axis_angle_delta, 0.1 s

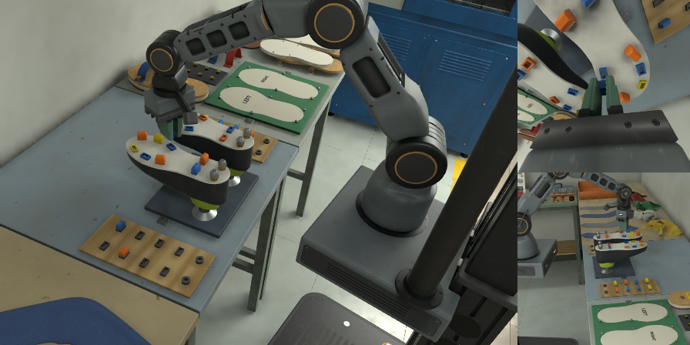R 545 170 198, -1 0 -100, 24 97 0, 11. Base. Camera -41 811 830, 36 -67 -65, -83 -55 10

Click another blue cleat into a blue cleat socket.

position: 0.0 0.0 -1.4; rotation: -0.22 0.96 -0.18 0.1; gripper: 0.0
base: 0.0 0.0 0.0
